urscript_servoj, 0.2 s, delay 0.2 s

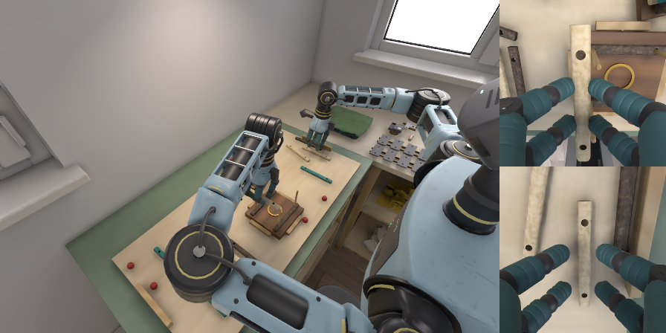R joints 94 73 -95 98 -89 88 -65, 469 -386 67, 0 0 -100, 1 -100 0, 20, tips 19 -18 131, 19 19 131, -19 18 131, -19 -18 131. L joints 101 23 -88 97 -79 95 -15, 436 31 153, 0 0 -100, 0 -100 0, 8, tips 18 11 131, 19 -13 131, -19 -12 131, -19 12 131. Torso joints 551. Base. Camera 174 390 681, 47 -56 -69, -77 -64 -1
servoj([1.6479, 1.2696, -1.6633, 1.7113, -1.5524, 1.5425, -1.1380]) # right
rq_move(208) # right
set_thumb([0.019, -0.018, 0.131]) # right
set_index([0.019, 0.019, 0.131]) # right
set_middle([-0.019, 0.018, 0.131]) # right
set_ring([-0.019, -0.018, 0.131]) # right
servoj([1.7696, 0.3990, -1.5329, 1.6986, -1.3781, 1.6612, -0.2626]) # left
rq_move(236) # left
set_thumb([0.018, 0.011, 0.131]) # left
set_index([0.019, -0.013, 0.131]) # left
set_middle([-0.019, -0.012, 0.131]) # left
set_ring([-0.019, 0.012, 0.131]) # left
set_torso([0.551])
set_base([0.000, 0.000, 0.0000])

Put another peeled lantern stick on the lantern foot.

servoj([1.5929, 1.2941, -1.6909, 1.7438, -1.5836, 1.4668, -1.1278]) # right
set_index([0.019, 0.018, 0.131]) # right
servoj([1.7610, 0.3728, -1.5666, 1.7487, -1.3862, 1.6131, -0.2205]) # left
rq_move(255) # left
set_thumb([0.018, -0.001, 0.125]) # left
set_index([0.019, 0.005, 0.123]) # left
set_middle([-0.019, 0.007, 0.122]) # left
set_ring([-0.019, -0.008, 0.122]) # left
set_base([0.000, 0.000, -0.0003])
